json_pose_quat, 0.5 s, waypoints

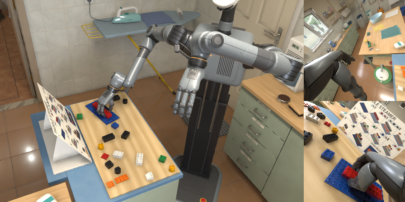R 236 -555 39, 3 1 -100, 89 -45 2, 25, tips 17 24 123, 25 66 124, 6 66 123, -14 43 56. L 590 -40 540, 0 0 -100, -100 0 0, 96, tips 17 13 122, 29 -106 123, 6 -107 125, -18 -107 121. Camera 1415 116 1191, -75 -25 -62, -35 93 5
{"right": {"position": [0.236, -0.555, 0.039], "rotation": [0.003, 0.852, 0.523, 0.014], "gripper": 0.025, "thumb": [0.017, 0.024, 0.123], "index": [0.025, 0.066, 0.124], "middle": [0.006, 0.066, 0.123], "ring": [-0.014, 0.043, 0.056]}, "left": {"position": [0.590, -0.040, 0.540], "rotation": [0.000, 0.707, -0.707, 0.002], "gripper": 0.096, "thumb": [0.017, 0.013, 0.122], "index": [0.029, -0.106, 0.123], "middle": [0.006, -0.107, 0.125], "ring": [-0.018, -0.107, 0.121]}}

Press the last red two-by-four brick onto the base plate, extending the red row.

{"right": {"position": [0.235, -0.555, 0.021], "rotation": [-0.002, 0.853, 0.522, 0.015], "gripper": 0.010, "thumb": [0.021, 0.057, 0.113], "index": [0.024, 0.050, 0.120], "middle": [0.006, 0.052, 0.118], "ring": [-0.014, 0.043, 0.057]}, "left": {"position": [0.592, -0.044, 0.539], "rotation": [0.000, 0.707, -0.707, 0.000]}}
